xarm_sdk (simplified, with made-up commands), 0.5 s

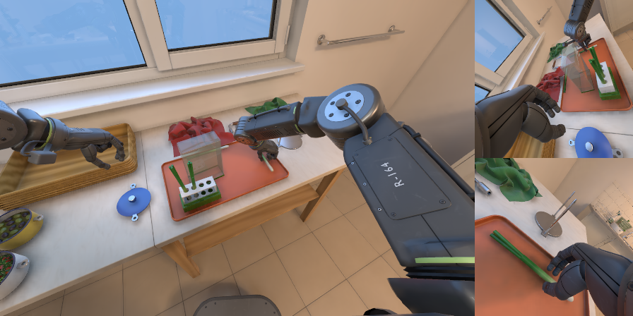R 605 -138 21, 0 0 -100, 32 -95 0, 18, tips 13 24 104, 20 55 105, 5 55 105, -9 33 56, -18 33 50. L 442 300 206, 0 0 -100, -85 52 0, 20, tips 13 -23 104, 20 -56 106, 5 -56 105, -8 -34 55, -18 -33 50. Base. Head -3 47. Camera 134 -2 534, 68 -3 -73, -5 -100 0
right.set_servo_cartesian([604.7, -138.3, 21.3, 179.8, -0.1, 18.7])
right.set_gripper_position(194)
right.move_thumb(12.6, 23.9, 104.3)
right.move_index(20.1, 55.1, 105.4)
right.move_middle(5.1, 54.7, 105.0)
right.move_ring(-8.6, 33.4, 55.8)
right.move_little(-18.2, 33.2, 49.8)
left.set_servo_cartesian([441.9, 300.0, 205.8, -180.0, 0.1, -121.5])
left.set_gripper_position(215)
left.move_thumb(12.6, -23.1, 104.3)
left.move_index(19.9, -56.2, 105.8)
left.move_middle(5.0, -56.0, 105.4)
left.move_ring(-8.0, -34.0, 55.4)
left.move_little(-18.2, -33.1, 49.7)
base.move(0.0, 0.0, 0.0)
head.move(-2.6, 46.9)

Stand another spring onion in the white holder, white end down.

right.set_servo_cartesian([604.8, -138.4, 14.1, 179.8, -0.1, 18.7])
right.set_gripper_position(138)
right.move_thumb(12.6, 27.1, 104.2)
right.move_index(20.1, 51.1, 105.4)
right.move_middle(5.1, 51.8, 105.0)
right.move_ring(-8.6, 33.4, 55.9)
right.move_little(-18.2, 33.3, 50.4)
left.set_servo_cartesian([441.7, 299.6, 206.0, -180.0, 0.1, -121.5])
left.set_gripper_position(218)
left.move_thumb(12.6, -23.4, 104.3)
left.move_index(19.9, -56.6, 105.8)
left.move_ring(-8.0, -34.0, 55.5)
left.move_little(-18.1, -33.1, 49.8)
base.move(0.0, -0.1, 0.0)
